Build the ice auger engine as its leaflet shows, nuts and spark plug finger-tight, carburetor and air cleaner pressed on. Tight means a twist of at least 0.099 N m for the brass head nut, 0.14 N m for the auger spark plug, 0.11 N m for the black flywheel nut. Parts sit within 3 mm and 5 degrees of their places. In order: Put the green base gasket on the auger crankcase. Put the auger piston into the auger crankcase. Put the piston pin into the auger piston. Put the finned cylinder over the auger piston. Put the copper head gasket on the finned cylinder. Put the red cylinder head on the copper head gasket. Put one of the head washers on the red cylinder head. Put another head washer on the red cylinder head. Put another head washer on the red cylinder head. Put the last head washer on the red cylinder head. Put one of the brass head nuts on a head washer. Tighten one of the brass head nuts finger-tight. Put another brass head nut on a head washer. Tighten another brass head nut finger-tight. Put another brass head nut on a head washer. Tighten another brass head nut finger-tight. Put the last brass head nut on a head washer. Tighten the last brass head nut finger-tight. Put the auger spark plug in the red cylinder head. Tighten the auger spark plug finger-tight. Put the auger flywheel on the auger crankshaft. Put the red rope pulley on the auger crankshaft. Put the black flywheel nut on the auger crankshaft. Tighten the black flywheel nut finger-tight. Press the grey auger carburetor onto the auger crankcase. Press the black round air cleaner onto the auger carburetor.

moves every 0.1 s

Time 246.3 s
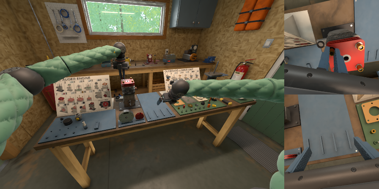C530 R541598392485582555597500526106e668541321 L460568432500600500599500484012e382534333

hold
hold
L500499499500500500510
L500499499500500500509
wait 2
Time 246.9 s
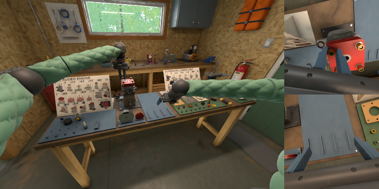C530 R541598392485582555597500526106e668541321 L460568432500600500599500483021e382534333

L499498498500496500500
L499498498500477500500e506499502
L499498498500456500500
L499498498500445500500
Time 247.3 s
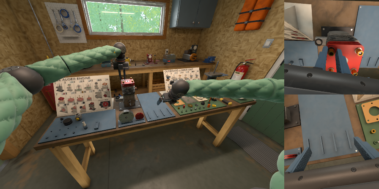C530 R541598392485582555597500526106e668541321 L460568432499600500599501516021e382532333

L499498498500443500500
L499498499500444500500
L499498499500444500500
L499498498501443500500
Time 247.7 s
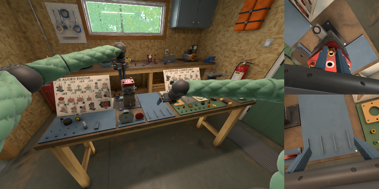C530 R541598392485582555597500526106e668541321 L460568432499600499554501584021e383531332

L499498498501444500500e506497502
L499498498500444500500
L500498499500444500500
L500499499500444500500
